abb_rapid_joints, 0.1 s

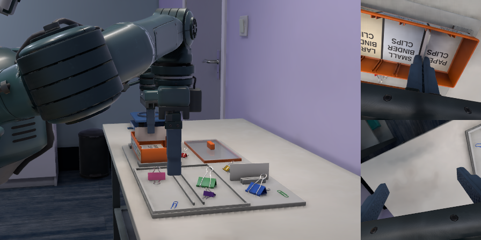R joints 109 40 -88 111 -71 98 -107, 393 -136 958, 0 0 -100, 0 100 0, 110. L joints 119 94 -108 107 91 -101 24, 339 492 879, 0 1 -100, -19 98 0, 1. Torso joints 263. Base. Camera 377 -887 1157, 4 98 -18, 100 -4 0
T_ROB_R: MoveAbsJ [108.6,40.2,-87.7,111.1,-71.4,97.9,-107.5], vmax, fine, tool0;
T_ROB_R: g_MoveTo 110.0;
T_ROB_L: MoveAbsJ [118.7,94.5,-107.8,107.4,90.9,-101.0,24.0], vmax, fine, tool0;
T_ROB_L: g_MoveTo 0.5;
Set_torso [262.5];
Set_base [0.0,0.0,0.0];

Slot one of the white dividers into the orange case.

T_ROB_R: MoveAbsJ [108.6,40.1,-87.7,111.0,-71.4,97.9,-107.5], vmax, fine, tool0;
T_ROB_L: MoveAbsJ [118.5,94.5,-108.0,107.4,90.8,-100.6,24.0], vmax, fine, tool0;
T_ROB_L: g_MoveTo 0.1;
